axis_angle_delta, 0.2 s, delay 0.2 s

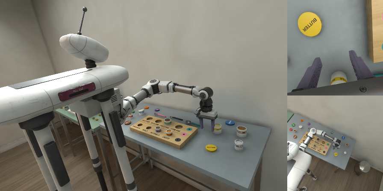R 613 -383 90, -1 0 -100, 0 100 0, 56. Base. Camera -249 -769 649, 66 68 -31, 67 -72 -16

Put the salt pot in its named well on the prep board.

position: 0.0 0.0 0.0
base: 0.3 -7.4 0.0
